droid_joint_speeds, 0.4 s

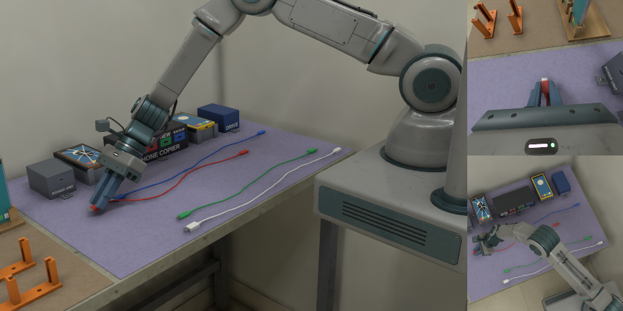R joints -24 60 11 85 68 29 60, 559 458 29, 2 68 -73, 100 -2 0, 15. Torso joints 545. Camera -340 937 537, 65 -65 -38, -71 -70 -2

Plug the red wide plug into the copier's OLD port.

[0.25, -0.27, 0.22, 0.45, 0.66, -0.51, -0.29, 1.00, 0.000]
